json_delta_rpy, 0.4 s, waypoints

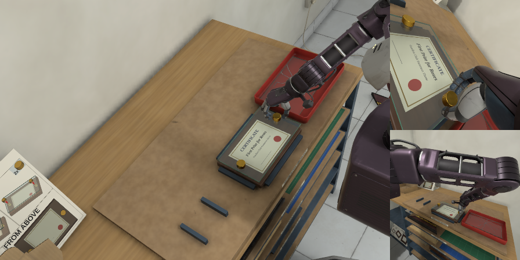R 437 -253 71, 0 1 -100, 89 45 1, 33, tips 13 16 104, 20 63 105, 5 62 105, -8 34 55, -18 33 49. Base. Camera 17 500 1089, 47 -43 -77, -79 -59 -15

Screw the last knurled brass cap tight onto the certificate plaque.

{"arm": {"position": {"x": -0.9, "y": -0.1, "z": 0.9}, "grip": 0.29, "thumb": {"thumb_x": -1.0, "thumb_y": 5.0, "thumb_z": 0.0}, "index": {"index_x": 0.0, "index_y": -5.0, "index_z": 0.0}, "middle": {"middle_x": 0.0, "middle_y": -5.0, "middle_z": 0.0}, "ring": {"ring_x": 0.0, "ring_y": -0.3, "ring_z": -0.6}, "little": {"little_x": 0.6, "little_y": 0.1, "little_z": -0.7}}}
